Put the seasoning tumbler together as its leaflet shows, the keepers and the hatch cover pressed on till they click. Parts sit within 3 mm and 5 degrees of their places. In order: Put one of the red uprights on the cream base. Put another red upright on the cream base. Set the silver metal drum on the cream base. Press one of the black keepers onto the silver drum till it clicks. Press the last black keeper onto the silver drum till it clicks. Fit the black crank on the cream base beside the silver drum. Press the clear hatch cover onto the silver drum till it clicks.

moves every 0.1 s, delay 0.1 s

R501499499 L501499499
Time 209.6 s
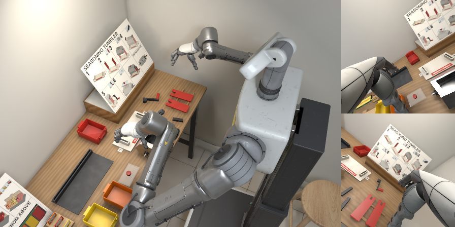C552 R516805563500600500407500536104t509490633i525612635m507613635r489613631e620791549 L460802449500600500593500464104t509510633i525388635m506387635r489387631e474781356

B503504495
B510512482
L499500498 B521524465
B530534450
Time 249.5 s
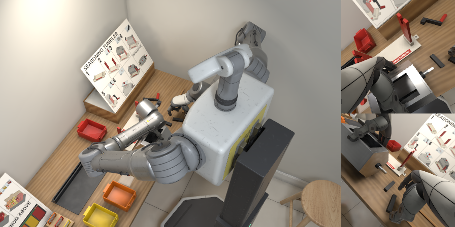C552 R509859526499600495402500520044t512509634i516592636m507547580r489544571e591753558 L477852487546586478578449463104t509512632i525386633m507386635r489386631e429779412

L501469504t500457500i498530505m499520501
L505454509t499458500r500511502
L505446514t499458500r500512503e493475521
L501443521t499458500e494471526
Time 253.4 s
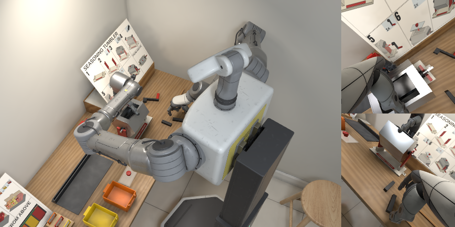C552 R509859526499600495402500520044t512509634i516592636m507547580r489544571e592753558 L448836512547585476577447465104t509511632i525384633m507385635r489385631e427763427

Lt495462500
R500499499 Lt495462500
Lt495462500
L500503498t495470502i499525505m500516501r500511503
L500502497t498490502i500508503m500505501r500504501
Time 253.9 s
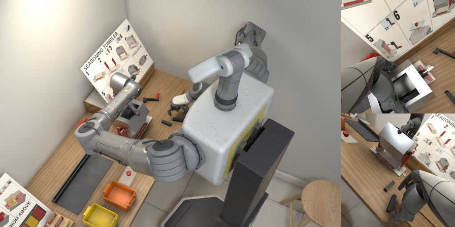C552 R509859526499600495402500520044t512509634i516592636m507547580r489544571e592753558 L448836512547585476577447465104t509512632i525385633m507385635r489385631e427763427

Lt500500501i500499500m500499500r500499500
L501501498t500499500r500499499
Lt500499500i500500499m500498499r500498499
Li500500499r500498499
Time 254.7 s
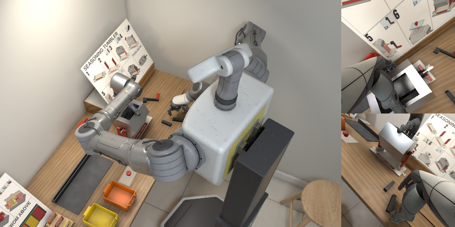C552 R509859526499600495402500520044t512509634i516592636m507547580r489544571e592753558 L448837512547585476577447465104t508519629i525377627m507378631r489378626e427764427

Lt499511495i500488491m500490492r500489492
Rt499497500i500503500 L499498498t499508494i499489491m500489491r500489491
R500498500495500501500 L497493500t499508493i499490491m499490491r500490491
R500498501490499502500 L494486502i500495495m499495495r500494495
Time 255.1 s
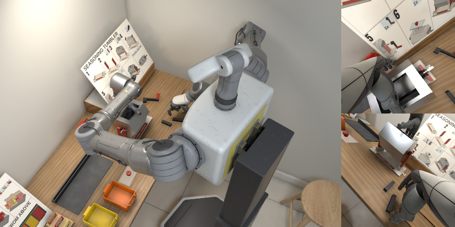C552 R509859526499600492402501520047t511507634i516594636m507547580r489544571e592753558 L447836512547585476577448465104t506532621i525362616m507365620r489365616e427763427

R501499502487499503500 L491478504t500503496i500499499r500498498
R501500501488500503500 L489472504t500501498i500502502
R501500501492500502500 L488467502e491480503
L488464498i500503502e489478500
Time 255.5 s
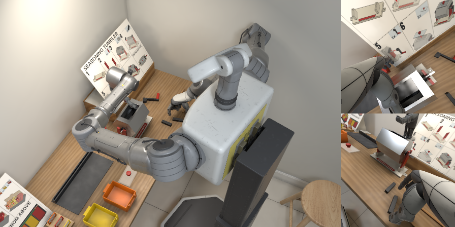C552 R509859526496597477402500519049t511506634i516595636m507547580r489544571e598754556 L443826514547585476578448465104t506535617i525362616m506364618r489363614e424757428

L491460486i500502502e484480489
R500499498 L495460475e481482480
L499468473
L501478480500500499500
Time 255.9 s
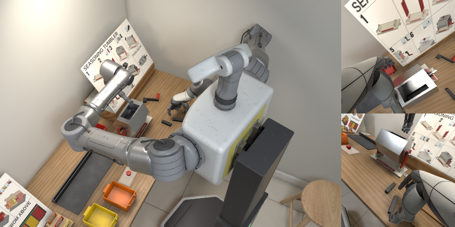C552 R509859526496597476402500519049t511506634i516595636m507547580r489544571e599755556 L440811506546586477578448464104t506535618i525364618m506364618r489363614e416750420

L501489489
hold
hold
hold
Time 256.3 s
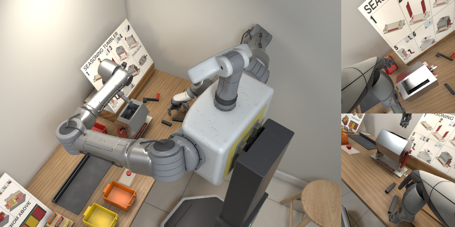C552 R509859526496597476402500519049t511506634i516595636m507547580r489544571e599755556 L440808504547585477577448464104t506535618i525364618m506364618r489363614e415749418

R500506499
R500513499500501500500
R500517499
R500517500
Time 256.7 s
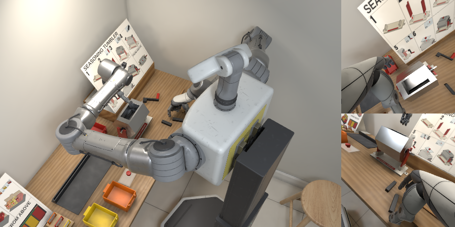C552 R509864526496597476402500520049t511506634i516595636m507547580r489544571e599759554 L440808504547585476577447465104t506535618i525364618m506364618r489363614e415749418

R500513500
R500509498
R500503499
hold
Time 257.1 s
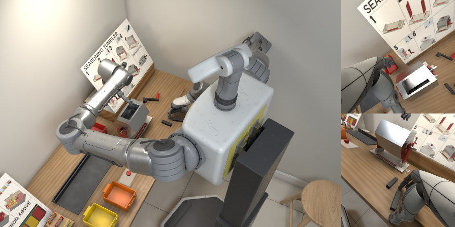C552 R509868526495597476402500520049t511506634i516595636m507547580r489544571e599763552 L440808504547585476577447465104t506535618i525364618m506364618r489363614e415749418

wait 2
Rt500502500i500497500
Rt500503500i500496500
Ri500496500
Rt500503500i500495500
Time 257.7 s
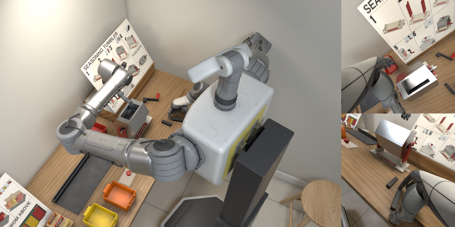C552 R509868526495597476402500520045t512509634i516591636m507547580r489544571e599763552 L440808504547585476577447465104t506535618i525364618m506364618r489363614e415749418

Rt500503500i500495500
Ri500495500
Rt500502500i500495500
Rt500502500i500495500
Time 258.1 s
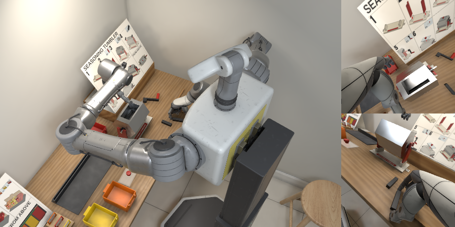C552 R509868526495597476402500520039t512511634i516586636m507547580r489544571e599763552 L440808504547585476577447465104t506535618i525364618m506364618r489363614e415749418

Ri500495500
Rt500502500i500495500
Rt500501500
Rt500509499i501490498m500500498r500500498
Rt501517498i502484497m500500496r500500497
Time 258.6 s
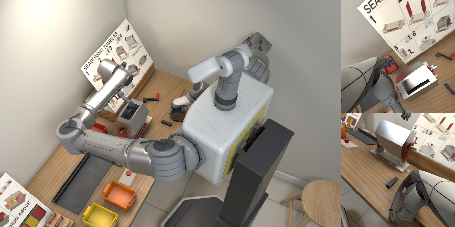C552 R509868526495597476402500520037t512511634i516581636m507547580r489544571e599763552 L440808504547585476577447465104t506535618i525364618m506364618r489363614e415749418

Rt501519498i502483497r500500497
Rt501521497i502481496m500500497r500500497
Rt501520497m500500497r500500497
Rt501520498m500500497r500500497
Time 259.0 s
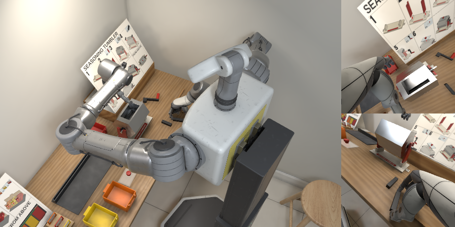C552 R509868526495597476402500520035t512513634i516581635m507547575r489544567e599763552 L440808504547585476577447465104t506535618i525364618m506364618r489363614e415749418

Rt501519498m500500497r500500497
Rt501520498m500500497r500501497
R500493499t501520498m500500497r500501497
R499482499t501520498m500500497r500501497
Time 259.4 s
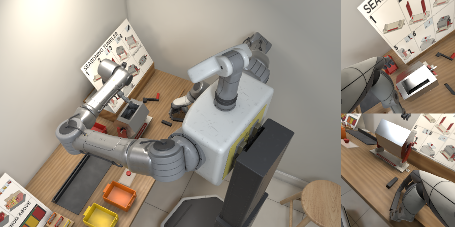C552 R509868526495597476402500520035t512513634i516581635m507548572r489544563e599763552 L440808504547585476577447465104t506535618i525364618m506364618r489363614e415749418

R490471500499502501500t501520497m500500497r500501498e490478512
R475465502495504503500t501520497m500501498e485479513
R463463504492506505500t501520497m500501498r500502499
R457464505491507505500t501520498
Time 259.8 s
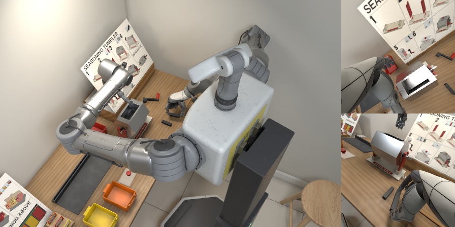C552 R500854527490595471403498525035t512513634i516581635m507548568r489546561e595755557 L440808504547585476577447465104t506535618i525364618m506364618r489363614e415749418

R454464504491507505500t501520498
R454465504491507506500t501520498
R454465505491508506500t501520497
R454465505491508506500t501520497
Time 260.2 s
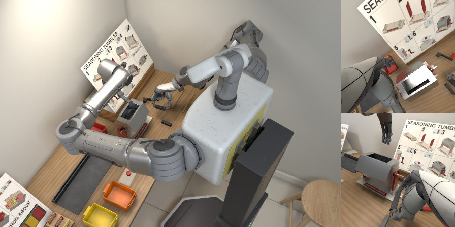C552 R480840529480589460407495536035t512513634i516581635m507549567r489547560e587752560 L440808504547585476577447465104t506535618i525364618m506364618r489363614e415749418

R454466504491508506500t501520497
R455470504491508506500t501520498
R464482502493507505500t501519498
R480498501496504503500t501520498
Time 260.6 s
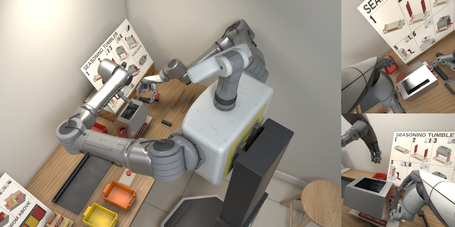C552 R462828531469582451411493546035t512513634i516581635m507549567r489547560e578753560 L440808504547585476577447465104t506535618i525364618m506364618r489363614e415749419

R494508499t501520497
Rt501520497
Rt501520497
Rt501520498
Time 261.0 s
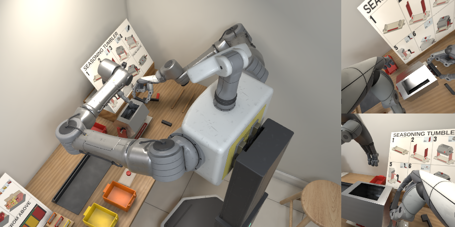C552 R460831531467581451412493547035t512513634i516581635m507549567r489547560e577756559 L441808504547585476577447465104t506535618i525364618m506364618r489363614e415749419

Rt501520498 L500499498
Rt501520498
R500499499t501520497
R500501499t501520497
R500504499500500501500t501520497
R500505498t501520498
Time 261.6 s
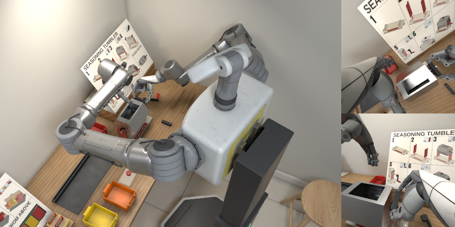C552 R460831531467581451412493547035t512513634i516581635m507549567r489547560e577758559 L440808504547585476577447465104t506535618i525364618m506364618r489363614e415749418

R500504499t501520498
R499503497t501520498
R498501496t501520497
R496499494504500497500t501520497e484489505
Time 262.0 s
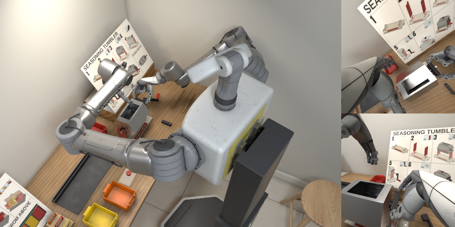C552 R460833531467580451412492547035t512513634i516581635m507549567r489547560e578760558 L440808504547585476577447465104t506535618i525364618m506364618r489363614e415749418

R495498493512500493500t501520497e467469512
R493497493518499488500t501520497e451452515
R494498493520499484500t501520498e441447511
R497500496517499485500t501520498e447455505
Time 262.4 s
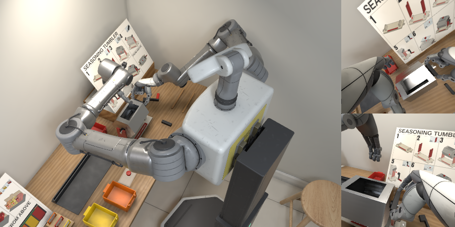C552 R458833529476591465411494546035t512513634i516581635m507549567r489547560e561745562 L441808504547585476577447465104t506535618i525364618m506364618r489363614e415749418

R501501498511499490500t501520498
R503501500506500495500t501520497
Rt501520497
Rt501520497
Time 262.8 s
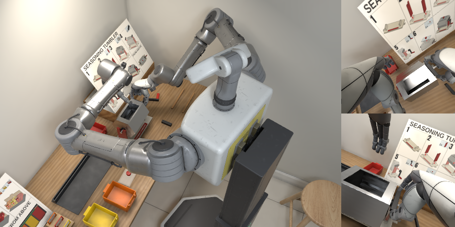C552 R458834529487597478411499545035t512513634i516580635m507549567r489547560e553738563 L440808504547585476577447464104t506535618i525364618m506364618r489363614e415749419

Rt501520498
Rt501520498
Rt501519498
Rt502525496i503476494m500500501
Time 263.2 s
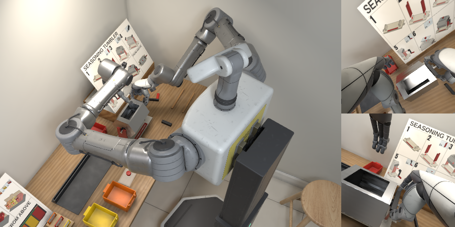C552 R458834530488597478411499545035t512513634i516580635m507549567r489547560e553737563 L440808504547585476577447464104t506535618i525364618m506364618r489363614e415749419

R500502499t503539490i505463487r500499501
R500504499t505547486i507456482
R500506499t505549485i507455481
R501508499t505548485r500500499
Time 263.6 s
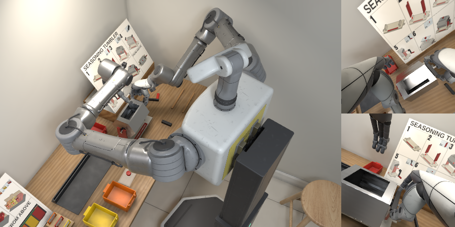C552 R458835529488597478411499545034t513514634i515580635m507549568r489546561e553738562 L441808504547585476577447464104t506535618i525364618m506364618r489363614e415749419

R500509499t505548485
Rt505547485m500500499
R500508500t505547485
Rt505547485
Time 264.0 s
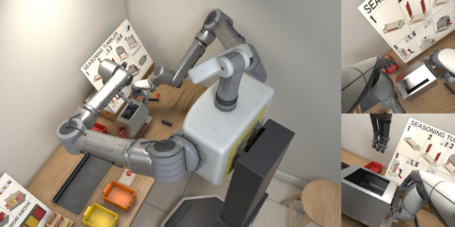C552 R458835529488597478411499545034t513514634i516580635m507549567r489546560e553738562 L441808504547585476577447464104t506535618i525364618m506364618r489363614e415749419

Rt505547486
Rt505547486
Rt505547486
Rt505548486
Rt505548486
R500505499t505548486
R500502499t505548486
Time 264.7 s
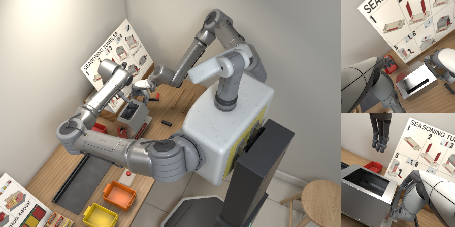C552 R458835529488597478411499545034t513514634i516580635m507549567r489546560e553738562 L441808504547585477577447464104t506535618i525364618m506364618r489363614e415749419

R500500499t505548486
R500498499t505547485
Rt505548485
R500498499t505547485
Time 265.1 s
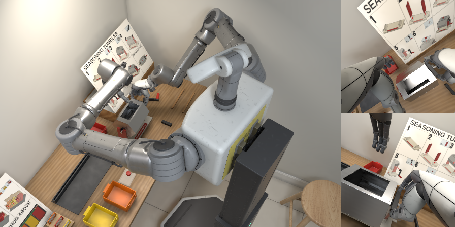C552 R458835530488597478411500545034t513514634i516580635m507549567r489546560e553738563 L440808504547585476577447465104t506535618i525364618m506364618r489363614e415749419

Rt505547485
Rt505547485
Rt503537491i505464488
R500500499t501513499i502487498
Rt500499500i501500500
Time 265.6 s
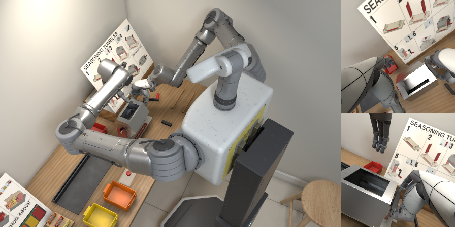C552 R458835530488597478411499545035t513514634i515580635m507549567r489546560e553738563 L440808504547585476577447465104t506535618i525364618m506364618r489363614e415749418

R500501499i501501500
Ri500501500
Rt500501500i500501500
Rt500499500i500503500
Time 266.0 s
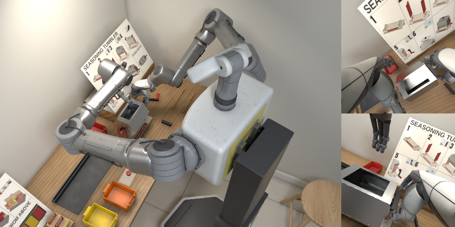C552 R458835530488597478411499545039t512511634i516582635m507549567r489546560e553738562 L440808504547585476577447465104t506535618i525364618m506364618r489363614e415749419

Rt499497500i500508500m500499504r500499503
Rt499495500i500510501m500499506r500498506
R501499498t499494500i500510501m500500506r500498508
R501493499t499497500i500506500m500500507r500498507 L497495488
R502485500t500500501m500500506r500499505 L492488473
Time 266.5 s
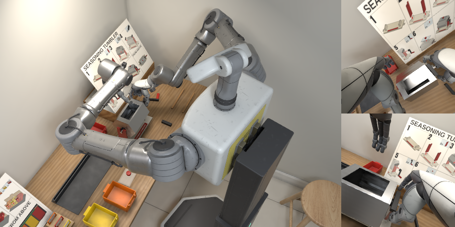C552 R458835530488597478411499545049t511505634i516594636m507548573r489544567e553738563 L440808504547585476577447464104t506535618i525364618m506364618r489363614e414749417

R506476500t500502500m500499505r500500503e501476504 L488482458
R512470498501499499500m500500503e505469505 L485479449
R525473494503500498500 L484477445
R542486487506500496500m500500501 L484476446
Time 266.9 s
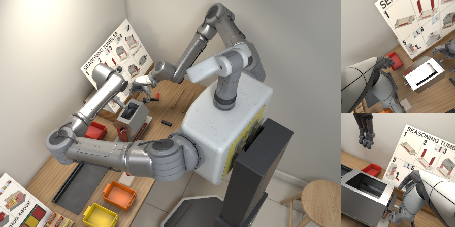C552 R461825530488597479411499545048t511507634i516595635m507547580r489544571e557728565 L435801487547586477578448464104t506535618i525364618m506364618r489363614e407745399

R552499482507500495500 L485477447
R554507480508500495500e518502502 L485477447
R549519481508500495500e509512500 L485479451e494479453
R540533484509500494500 L486483457
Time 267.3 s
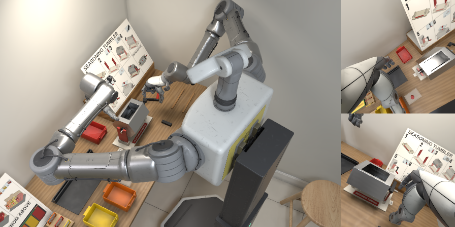C552 R482825524494599490411499545048t511507634i516595635m507547580r489544571e565729565 L429791466547586478578448464104t506535618i525364618m506364618r489363614e403738377

R528546487509499494500 L491489470
R516553492508500495500e483542491 L496495486
R509553496506500496500e483539490
R505548498505500498500e485535489
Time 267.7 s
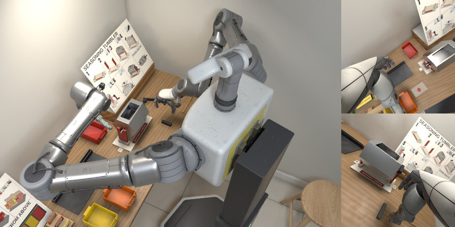C552 R492844520501600501411500545048t511507634i516595635m507547580r489544571e561745562 L425788455547585477577448464104t506535618i525364618m506364618r489363614e403734370

R504537498503500499500
R502524498
R501512498
R500504499
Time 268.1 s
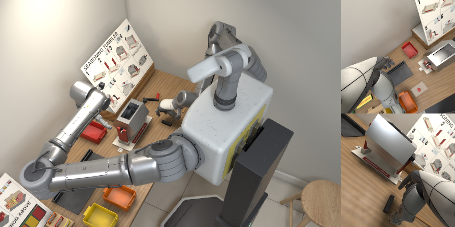C552 R493858520503600505411500545048t511507634i516595635m507547580r489544571e559753559 L425788456547585477577447464104t506535618i525364618m506364618r489363614e403734370

hold
hold
hold
hold
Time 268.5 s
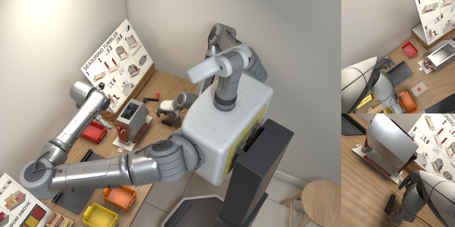C552 R493859520502600505411500545048t511507634i516595635m507547580r489544571e559754559 L425788456547585476577447464104t506535618i525364618m506364618r489363614e403734370

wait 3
R502500500
hold
hold
R501500499
R501506499
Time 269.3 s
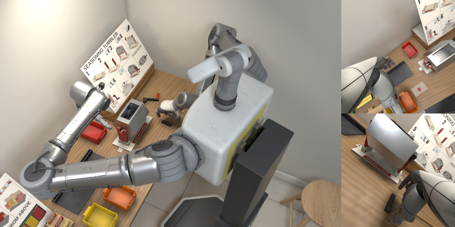C552 R494859520502600505411500545048t511507634i516595635m507547580r489544571e559754559 L425788456547585476577447464104t506535618i525364618m506364618r489363614e403734370

R501512500
R501516500500500499500e495510496
R501517500e494509496
R501513500e496509496
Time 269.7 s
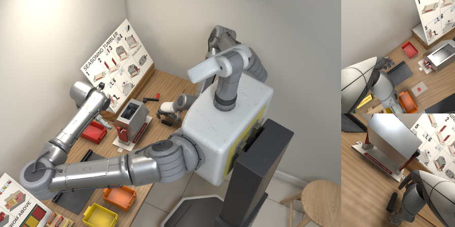C552 R494865520503600505411501545048t511507634i516595635m507547580r489544571e558758558 L425788456547585477577447464104t506535618i525364618m506364618r489363614e403734370

R501508499e498506497
R501504499
hold
L501500499
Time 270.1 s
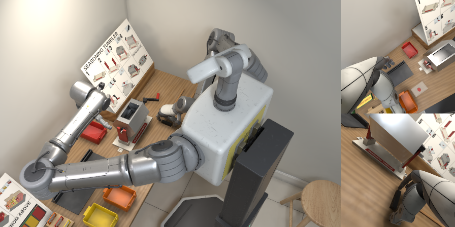C552 R494868520503600505411501545048t511507634i516595635m507547580r489544571e558760557 L425788456547585477577447464104t506535618i525364618m506364618r489363614e403734370

hold
Rt500502500i500497500
Rt501505500i501494500
hold
Rt501504500i500494500
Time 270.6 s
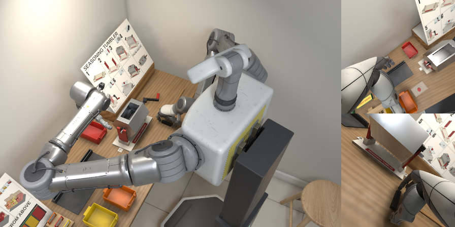C552 R494868520503600505411501545043t512509634i516591635m507547580r489544571e558760557 L425788456547585476577447464104t506535618i525364618m506364618r489363614e403734370

Rt501504500i500495500
Ri500495500
Rt501503500i500495500
Ri500495500
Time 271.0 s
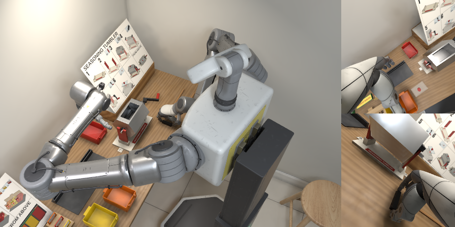C552 R494868520503600505411501545036t513513634i516585635m507547580r489544571e558760557 L425788456547585476577447464104t506535618i525364618m506364618r489363614e403734370

Rt500502500i500497500
Rt500509499i501491499m500500497r500500498
Rt501517498i502485497r500500497
Rt501518498i502483497m500500496r500500497
Rt501519498i501481497m500500497r500500497
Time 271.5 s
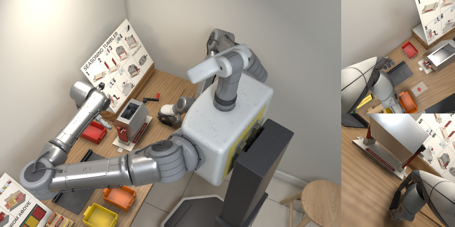C552 R494868520503600505411501545034t513515634i517583635m507547577r489544568e558760557 L425788456547585476577447464104t506535618i525364618m506364618r489363614e403734370

Rt501519497i501482497m500500497r500500497
Rt501519497m500500497r500500497
Rt501519497m500500497r500500497
Rt501519498m500500497r500501497
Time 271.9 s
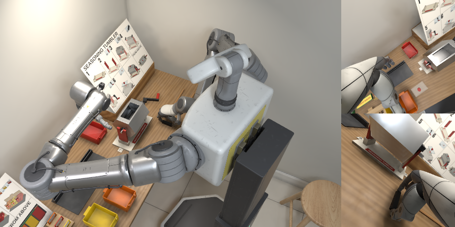C552 R494868520503600505411501545034t513515634i516583635m507547573r489544565e558760557 L425788456547585476577447464104t506535618i525364618m506364618r489363614e403734370

R500497500t501519498m500500497r500501497
R500489499t501519498m500500497
R499479496t501519497m500500497r500501498
R494471484502500500500t501519497m500501498e487488503
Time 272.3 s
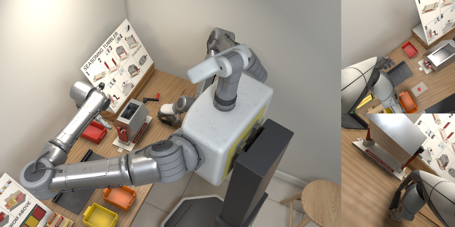C552 R493864520503600505411501545034t513515634i516583635m507547569r489545562e558757558 L425788456547585476577447464104t506535618i525364618m506364618r489363614e403734370

R487466471504500499500t501519497m500501498r500501499e472492498
R481464460506499498500t501519497m500501499r500501499e461498492
R479466455507499498500t501519497e454503486
R479468452507499498500t501519497e450507480
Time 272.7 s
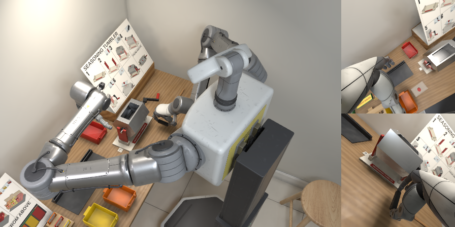C552 R487850506504599511410499544034t513515634i516583635m507548568r489546560e545756555 L425788456547585476577447464104t506535618i525364618m506364618r489363614e403734370

R478467452507500498500t501519497e448508476
R478467453508500498500t501519497e447508472
R477468454508499498500t501519497e447506468
R472468456508499498500t501519497e446501464
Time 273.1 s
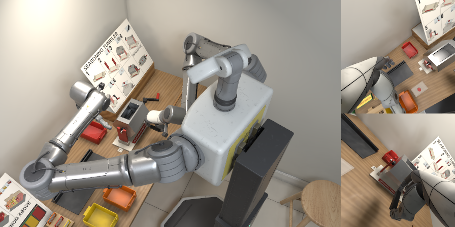C552 R479839490506598520410497544034t513515634i516583635m507548568r489546560e530758548 L425788456547585476577447464104t506535618i525364618m506364618r489363614e403734370

R466470461508499498500t501519497e448496463
R457474474509499498500t501519497e454490466
R451480488509499498500t500519497e462484472
R447487504508500498500t500519497e472481481
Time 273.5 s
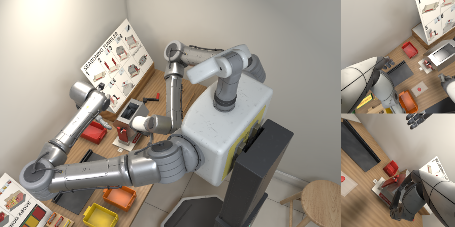C552 R460827477509594533409494542034t513515634i516583635m507548568r489546560e506756530 L425788455547585477577447464104t506535618i525364618m506364618r489363614e403734370

R448495516507499498500t500519497e480482487
R454503521506499499500t500519497e486488490
R462509520505499500500t500519497e490494491
R478512513t500519497e495501493
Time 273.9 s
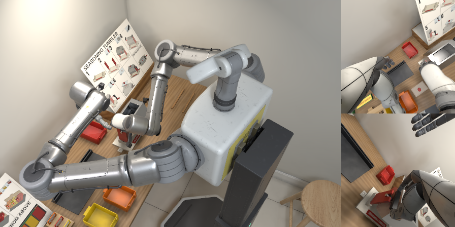C552 R441827484512590542409494541034t513515634i516583635m507548568r489546560e498750525 L425788456547585476577447464104t506535618i525364618m506364618r489363614e403734370

R492512506t500519497
R500508502t500519497
R502503500t500519497
Rt500519497
